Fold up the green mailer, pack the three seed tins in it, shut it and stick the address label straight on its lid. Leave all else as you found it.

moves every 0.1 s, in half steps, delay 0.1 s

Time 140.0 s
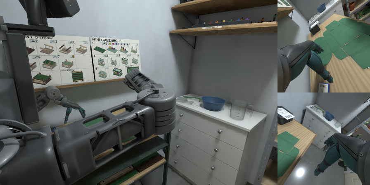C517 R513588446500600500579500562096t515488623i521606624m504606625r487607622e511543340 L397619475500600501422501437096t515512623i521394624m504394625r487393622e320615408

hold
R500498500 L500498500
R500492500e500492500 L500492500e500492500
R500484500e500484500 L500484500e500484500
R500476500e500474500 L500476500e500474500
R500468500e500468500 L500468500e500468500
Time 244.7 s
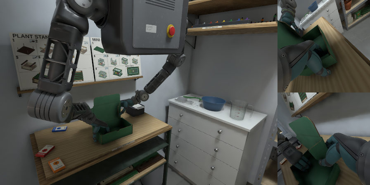C517 R464614491457557431415500553031t513520624i521567625m504566625r488564622e565522524 L444637452496600498425495434062t515492624i521415625m504415625r488414622e431549359

R492500501i500497500m500496500r500495500
R493500502i500497500m500496500r500495500
Ri500502500m500495500r500495500
R498500503m500495500r500495500
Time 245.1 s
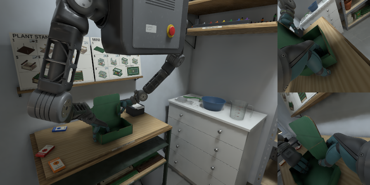C517 R462614492457558431415500553029t514518624i521564625m504561625r488558622e563522524 L444637452496600498425495434062t515492624i521415625m504415625r488414622e431549359

R500502503m500495500r500495500
R499502504m500495500r500495500
Ri500501500m500495500 Lm499493502
R499500502t500502500m500495500
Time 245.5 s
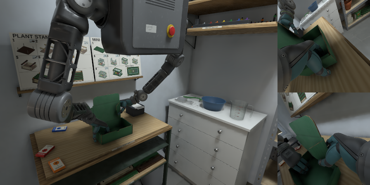C517 R461614492457557431415500553028t515518624i521567625m504555625r488552622e562522524 L444637452496600498425495434062t515492624i521414625m504415625r488414622e431549359

Rt501510499i500498500m500499499r500505500
Rt502522496i500491498m500497497
Rt503532491i500485496m500494496
Rt502528491i500486495m500491495
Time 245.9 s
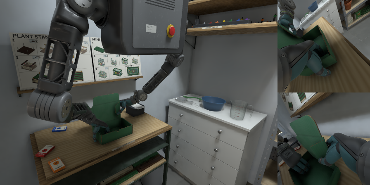C517 R461614492457557431415500553014t516528623i521562624m504553625r488556622e562522524 L444637452496600498425495434062t515492624i521414625m504414625r488414622e431549359

Rt501518494i499489496m501486494r500497500
Rt501518494i499489497m501484493r500496500 Li501501500
Rt502523491i499487496m502483492
Rt502525489i500488495
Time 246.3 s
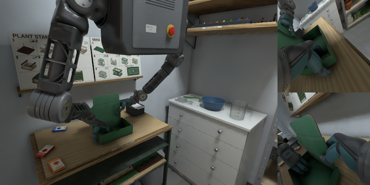C517 R461614493456558431415500553004t517535622i520555623m505552625r488553622e562522524 L444637452496600498425495434062t515492624i521414625m504414625r488414622e431549359

Rt501529487i500486494m501480489r500496500 Li500501500
Ri500486494m502481490r500495500
Lm499494502
Rt502531486
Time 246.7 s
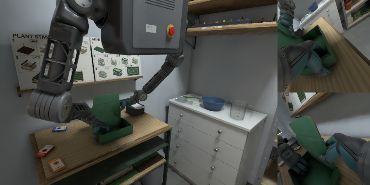C517 R461614493456557431415500553003t516534623i522553623m504550626r488549622e562522524 L444637452496600498425495434062t515492624i522415625m504414625r488414622e431549359

Rt501528489i498488495m502486492
R504502495t500513496i499495498m501492496 Li499501500
Rt500499500i500501500m500501500r500501500
R508502493t500497500i501503500m500503500r500504500
R515500494t500496500i501505500m500504500r500506500
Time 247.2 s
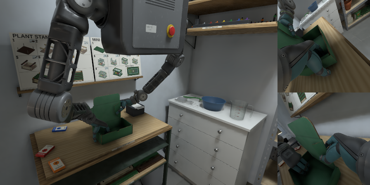C517 R461614492456557431415500553006t516532624i521554623m504551626r488548622e563522524 L444637452496600497425495434062t515492624i521415625m504414625r488414622e431549359

R521500498t499488500i501515501m499521500r500521500
R526500502t499481500i500523501m500525498r500523500
R532500511t499481499i500526500m501522497 L500496493
R535500521i499511501m501510499r500511500 L500466493t500502500i500499500m500492502r500498500
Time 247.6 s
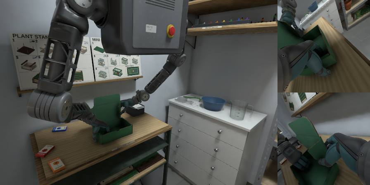C517 R466614492457558431415500553042t515517624i522574625m503573626r488569622e565521524 L444637452496600497425495434062t515492624i521415625m504414625r488414622e431549359

R541500535t500499500i499499500m501501500 L500436497t500505500i500495500m500492500r500495500
R549500549t500499501i499501501m500505501r500511500 L495420496498500503500m501499499
R559498544t500499501i500505500m500507500r500510500 L479430477492500507500i500496500m501503498
R570494527 L463450450485498514500
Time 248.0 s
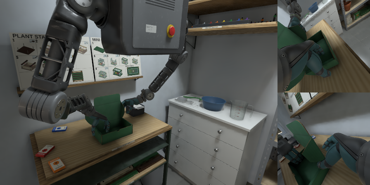C517 R476614500456558431415500553056t515510624i521581625m504581625r488581622e569516526 L443623450494600495425492435072t515496624i521411625m504406626r488410622e429547355

R572492511507494500500m500503500 L447466431484496518500e479470452
R569490501514486501500 L444474424484496518500e478466449
R551492495522480501500 L443486423489498512500e474460448
R527496490526476502500 L440502423495498504500e470452446
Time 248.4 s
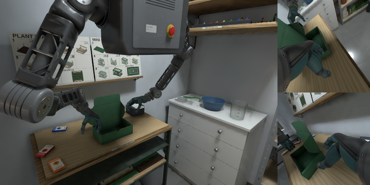C517 R491612502461562432412496548063t515508624i521586625m504586625r487585622e577510527 L432616435482597484428476435072t515496624i521410625m504409625r488409622e424540345

R509498484529474501500 L442516420502498497500e472446444
R506500485529474501500 L444526421510498490500e472444447
R508500483527474500500 L447532423512498487500
R506500485527476500500 L446532422512496487500
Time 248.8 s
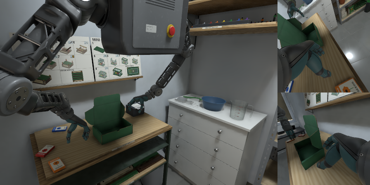C517 R494612500472575441405487529063t515508624i521586625m504586625r487585622e579506528 L420620418486598487428481433072t515496624i521410625m504409625r488409622e418529333

R504498485529476501500 L446532422512496487500
R508498483527476500500 L447532423512498487500e494472478
R508498483527476500500 L455526437512498487500
R508500486529476501500 L465522449510498490500
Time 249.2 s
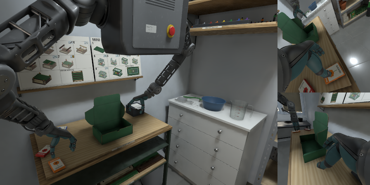C517 R495612497481586453402483508063t515508624i521586625m504586625r487585622e580504528 L409626403496600496428495430072t515496624i521410625m504409625r488409622e414520326

R508500483527474500500 L478514466506498495500
R509500482527474500500
R508500483529476501500
R509500482527476500500
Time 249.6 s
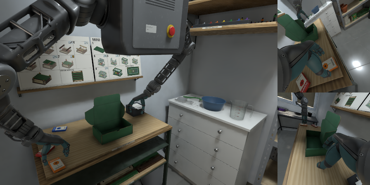C517 R497612494488594469402483486063t515508624i521586625m504586625r487585622e580502529 L405629397500600500429500429072t515496624i521410625m504409625r488409622e416520325

R509500482527476500500
R506500485529476501500
R510502483527476500500
R509500482527476500500
